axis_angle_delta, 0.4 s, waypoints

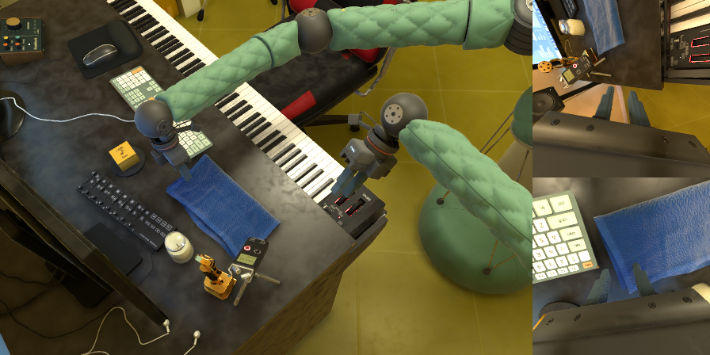R 926 -637 39, 0 12 -99, 0 99 12, 40. L 710 -261 178, 64 -6 -77, -69 40 -61, 26. Camera 1074 -8 993, -28 -42 -87, -76 64 -7

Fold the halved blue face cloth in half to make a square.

right position: 0.0 0.0 -2.2; rotation: 0.07 -0.97 0.25 0.1
left position: 0.0 0.0 0.0
